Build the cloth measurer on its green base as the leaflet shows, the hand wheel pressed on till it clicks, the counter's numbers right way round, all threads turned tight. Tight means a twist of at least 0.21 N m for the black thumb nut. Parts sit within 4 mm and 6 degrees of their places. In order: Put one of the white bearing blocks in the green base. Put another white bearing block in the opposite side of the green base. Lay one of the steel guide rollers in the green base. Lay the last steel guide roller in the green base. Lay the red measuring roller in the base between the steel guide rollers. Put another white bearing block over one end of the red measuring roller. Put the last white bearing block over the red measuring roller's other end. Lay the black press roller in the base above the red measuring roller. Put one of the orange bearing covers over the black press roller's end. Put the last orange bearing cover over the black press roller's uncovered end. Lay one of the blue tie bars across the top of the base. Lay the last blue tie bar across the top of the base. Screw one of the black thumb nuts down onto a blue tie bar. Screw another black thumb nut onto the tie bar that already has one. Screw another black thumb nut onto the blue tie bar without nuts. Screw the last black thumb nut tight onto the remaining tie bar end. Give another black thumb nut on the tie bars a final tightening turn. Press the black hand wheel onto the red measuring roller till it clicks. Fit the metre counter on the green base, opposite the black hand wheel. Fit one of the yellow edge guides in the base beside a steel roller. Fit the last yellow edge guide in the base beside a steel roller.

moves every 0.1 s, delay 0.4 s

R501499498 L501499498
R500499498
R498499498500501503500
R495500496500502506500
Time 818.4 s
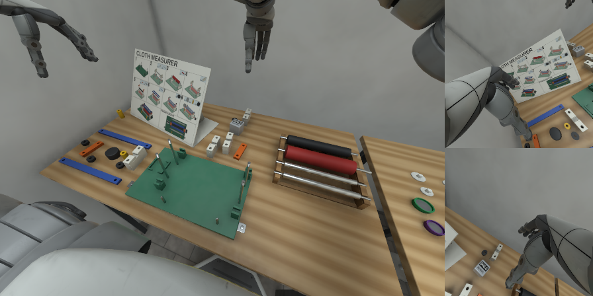C548 R519543380500600500536500593104t509490633i525612635m507613635r489613631e575508300 L398536354500600500464500407104t509510633i525388635m507387635r489387631e352550284

R492500494500502510500e504502500
R489500493500503514500e506501499
R485499491498506518500e507503499
R482497488497508522500e509503499
R479494486496509526500e513503497
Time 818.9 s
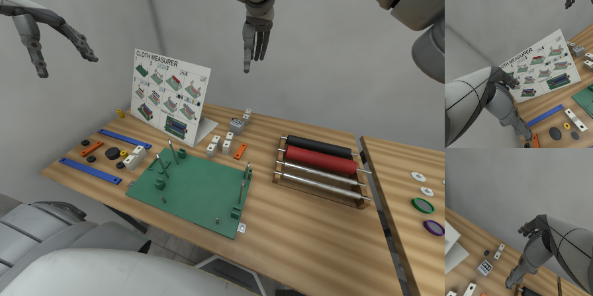C548 R517543380494600500537503593104t509490633i525612635m507613635r489613631e577508300 L398536354500600499464499407104t509510633i525388635m507387635r489387631e352550284

R478492484493511530500e515505497
R478487482490513533500e516506497
R478482480487516536500e518507496
R480477478483518539500e520507495
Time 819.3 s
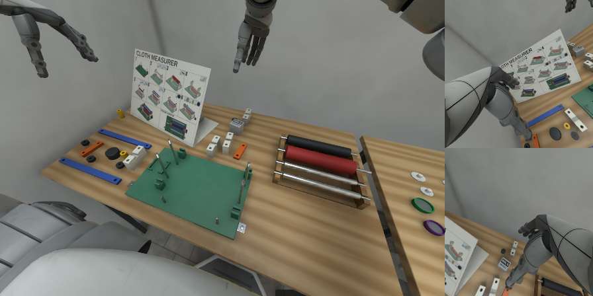C548 R508543376465594499543517589104t509490633i525612635m507613635r489613631e582509298 L398536354500600499464499407104t509510633i525388635m507387635r489387631e352550284

R483472478478520540500e521507493
R488468480473522542500e522508493
R494464483468524543500e523509492
R501461486462525544500e525510490
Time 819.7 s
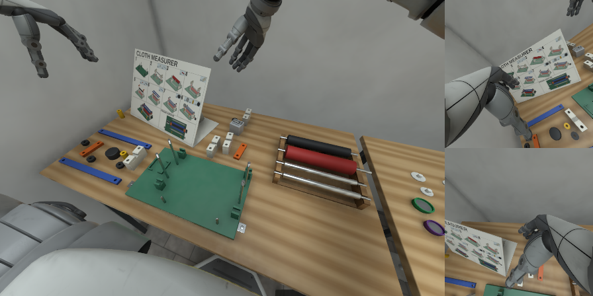C548 R496535368424565499544553573104t509490633i525612635m507613635r489613631e590511296 L398536354500600499464499407104t509510633i525388635m507387635r489387631e352550284

R509461489457525544500e525511489
R517463494452525543500e525511488
R524468499447524543500e525512487
R529473503444523544500e525512486
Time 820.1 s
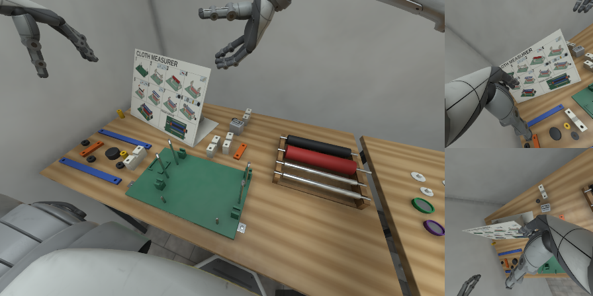C548 R490519361402510515514595528104t509490633i525612635m507613635r489613631e601513291 L398536354500600499464499407104t509510633i525388635m507387635r489387631e351550284

R535478507440522544500e526514484
R542482511439521546500e525513483
R549484518442523548500e525515482
R555487524450526546500e522515483
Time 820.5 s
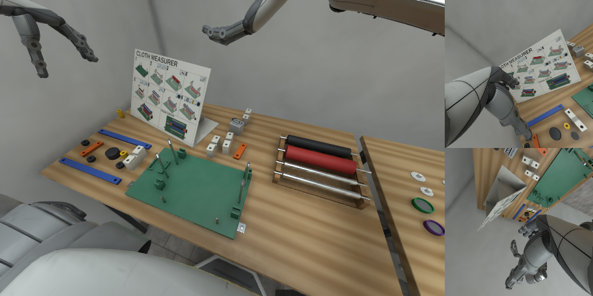C548 R498503362422478559450579463104t509490633i525612635m506613635r489613631e612516285 L397536354500600499464499407104t509510633i525388635m507387635r489387631e351550284

R557495525460528539500
R558506522465528532500
R557518516467528528500e515513487
R554530508467527524500e514517489
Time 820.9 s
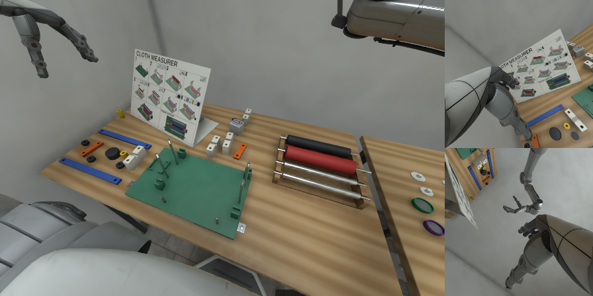C548 R519496370457506590410484459104t509490633i525612635m506613635r489613631e622520276 L397536354500600499464499407104t509510633i525388635m507387635r489387631e351550284

R549541499467524520500e513512487
R544546491467523516500e512508486
R539549483468522513500e510508488
R534550476469520510500e509506488
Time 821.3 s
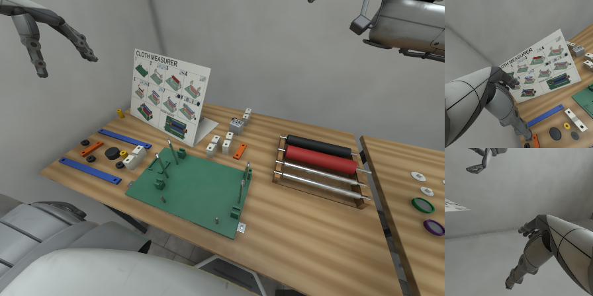C548 R544503380484543589426435518104t509490633i525612635m506613635r489613631e629525269 L397536354500600499464499407104t509510633i525388635m507387635r489387631e351550284

R529547471471518508500e508504488
R524544467473516506500e507503489
R521539466475514503500e506503491
R518534466477512502500e504502493
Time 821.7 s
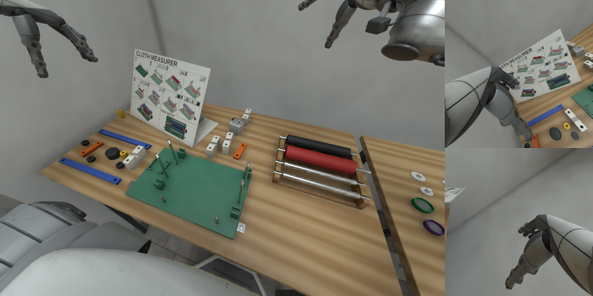C548 R563525374495578562456443569104t509490633i525612635m506613635r489613631e634528263 L397536354500600499464499407104t509510633i525388635m507387635r489387631e351550284

R515529467480510501500e503501494
R512523470483508500500e503502495
R509517474486506499500e502501497
R508513479489504499500e501501498
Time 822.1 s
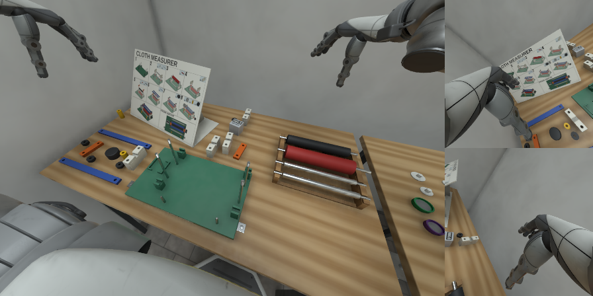C548 R573545359498596528479472594104t509490633i525612635m506613635r489613631e638530258 L397536354500600499464499407104t509510633i525388635m507387635r489387631e351550284

R506508486492503499500
R503503492
R501500496
hold
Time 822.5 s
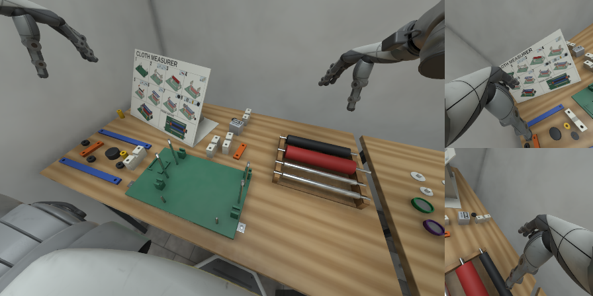C548 R577555347499600505490494599104t509490633i525612635m506613635r489613631e639531255 L397536354500600499464499407104t509510633i525388635m507387635r489387631e351550284

hold
hold
hold
hold
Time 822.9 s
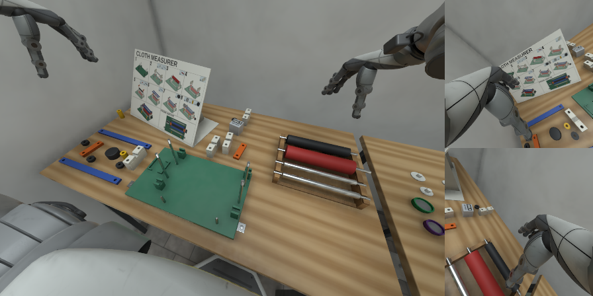C548 R578557344500600500492500600104t509490633i525612635m506613635r489613631e639530254 L397536354500600499464499407104t509510633i525388635m507387635r489387631e351550284

R501498498
hold
R501499498
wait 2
R501498498 L500498499
R501494498e499496502 L500493499e500494500
R500486499e499488502 L501486498e500486500
R500479499e499481503 L501478498e500479501
R500474498e499478502 L501473498e501475501
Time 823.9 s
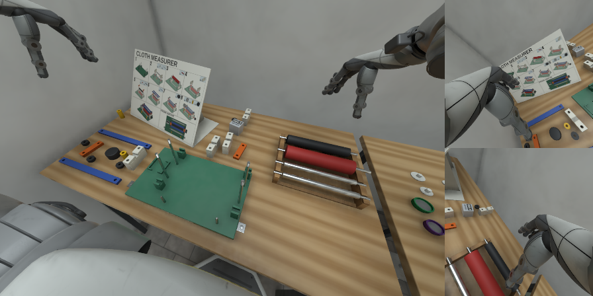C548 R579556343500600500492500600104t509490633i525612635m506613635r489613631e639530254 L397536354500600499464499407104t509510633i525388635m507387635r489387631e351550284

R501475498e499478502 L501475498e500476501
R501478498e499479502 L500478498e500478500
R501478499e499479502 L500477499e500477500
R501479499e499480502 L501478499e500478500
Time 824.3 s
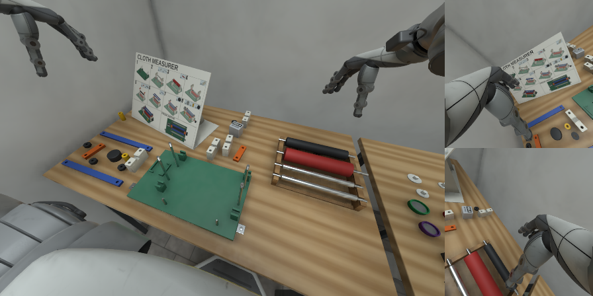C548 R578555343500600500492500600104t509490633i525612635m506613635r489613631e639528255 L397535354500600500464500407104t509510633i525388635m507387635r489387631e351548285

R501484498e500482501 L501483498e500483499
R500492498e500489501 Le499490499
R500498498500500500500
hold
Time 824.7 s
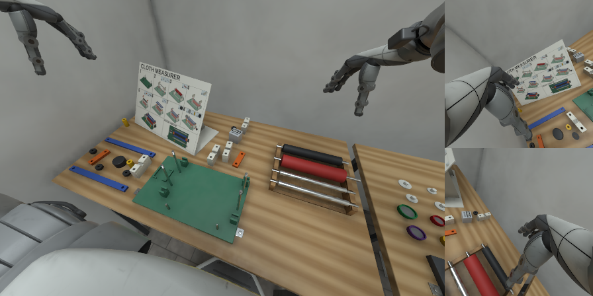C548 R579554343500600500492500600104t509490633i525612635m506613635r489613631e639529255 L397534354500600499464499407104t509510633i525388635m507387635r489387631e351547285

hold
hold
R488505499500496500500t500501500i500499500m500499500r500499500
R475513499500491500500t501504501i500496501m500495500r500495500
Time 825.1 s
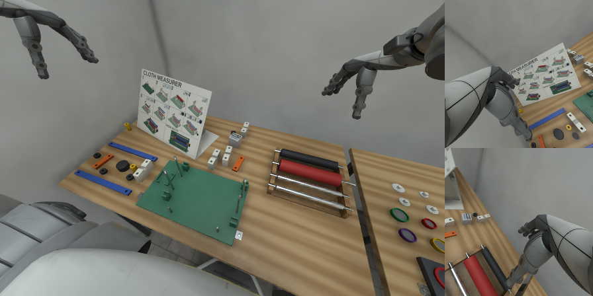C547 R578557343500600500492500600104t509490633i525612635m506613635r489613631e639531255 L397537354500600499465499407104t509510633i525388635m507387635r489387631e351550284

R465520500500488500500t501507500i500493500m500492500r500492500
R459523500500486500500t501509500i500491500m500490500r500490500
R457524500500485500500t502510500i500490500m500490500r500490500
R458524499500485500500t502510500i500490500m500490500r500490500 L501498498
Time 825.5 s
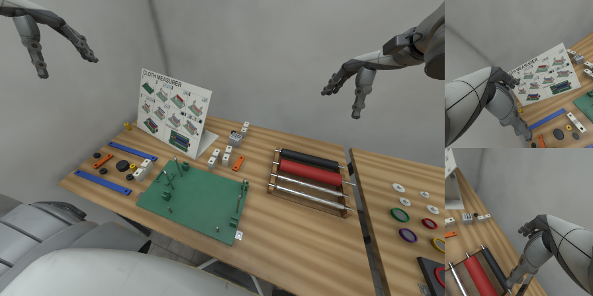C547 R575558344500600500488500599104t509491633i525611635m506612635r489612631e638532258 L397536354500600500464499407104t509510633i525388635m507387635r489387631e351550284

R457523499500485501500t502510500i500490500m500489500r500490500
R457523499501485501500t502511500i500490500m500489500r500489500
R457524500501485501500t502511500i500489500m500489500r500489500
R458524500500485501500t502511500i500489500m500489500r500489500
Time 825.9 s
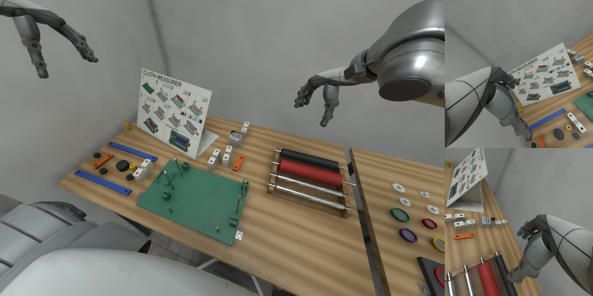C548 R557569344501600500467501594081t511502634i525599636m506600635r489600631e633539268 L397536354500600499464499407104t509510633i525388635m507387635r489387631e351550284

R458524500500485501500t500504500i500498500m500499500r500495500e478514525
R458523500500485500500t501521496i499489498m500494498r500495500e476513524
R457523499500485500500t500499500i500497500m500497500r500498500
R457523499501485501500t500499501i500497500m500496500r500498500
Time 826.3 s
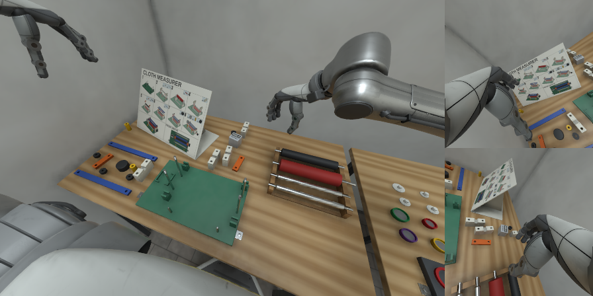C548 R538580345500600500447500585053t513516634i525585636m506586635r489586631e625547279 L397536354500600499464499407104t509510633i525388635m507387635r489387631e351550284

R458523500501485501500t500505500i500496500m500498500r500499500
R458524500500485501500t502527493i499486497m500494498
R457523500500485501500t500501500i501500500m500499500
R458523500501485501500t498488502i501507501m500502501
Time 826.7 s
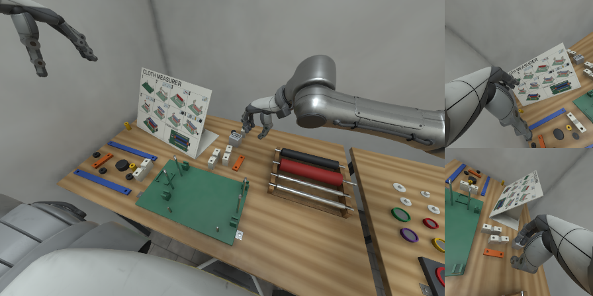C548 R518589345501600499428501570037t515526633i524578635m506580635r489580631e614553289 L397535354500600499464499407104t509510633i525388635m507387635r489387631e351549284

R459523500501486501500
R463522500501487500500
R476520499500492500500
R490517499500496501500
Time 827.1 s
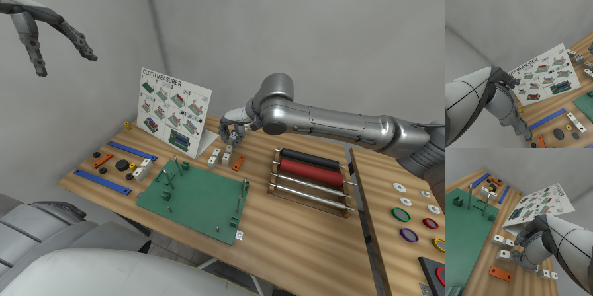C548 R499600346500600499414501551023t516535632i525572634m506576634r489579631e600559298 L397535354500600499464499407104t509510633i525388635m507387635r489387631e352549284

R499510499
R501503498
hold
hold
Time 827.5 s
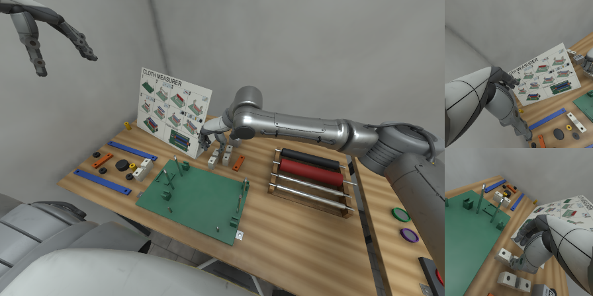C548 R486610346501600499407501537040t514523634i525579635m506579635r489579631e590564302 L398535354500600499465499407104t509510633i525388635m507387635r489387631e352549284

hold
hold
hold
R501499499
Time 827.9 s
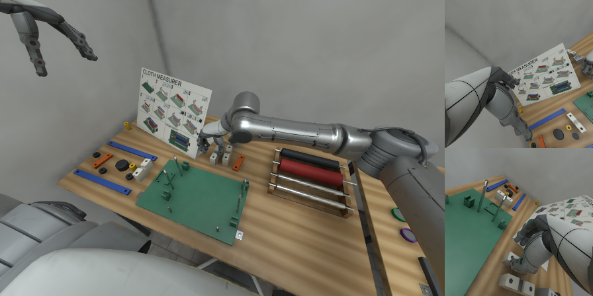C548 R486612346500600500407500536040t514523634i525579635m506579635r489579631e590565302 L398535354500600499464499407104t509510633i525388635m507387635r489387631e352549284

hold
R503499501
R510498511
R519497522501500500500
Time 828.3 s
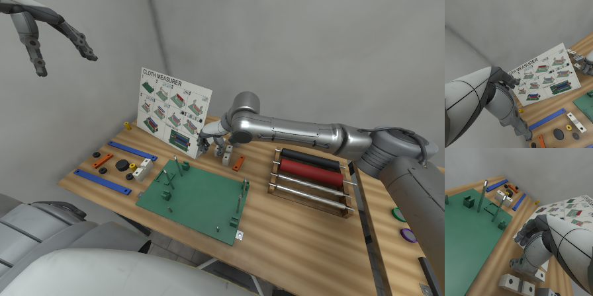C548 R486612346500600500407500536040t514523634i525579635m506579635r489579631e590565302 L398535354500600499464499407104t509510633i525388635m507387635r489387631e352549284

R526496531e505490499
R530496536
R531496537
R531497537
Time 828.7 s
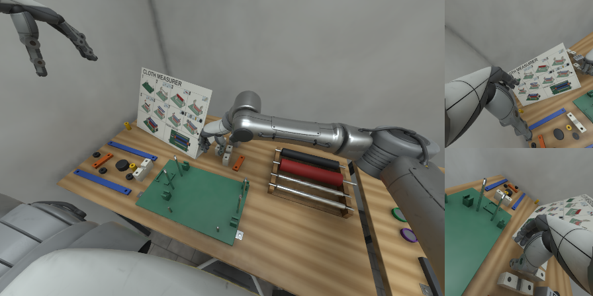C548 R489612350500600500407500536040t514523634i525579635m506579635r489579631e591564301 L398535354500600499464499407104t509510633i525388635m507387635r489387631e352549284

R530496537
R530496537
R531496537
R531496537
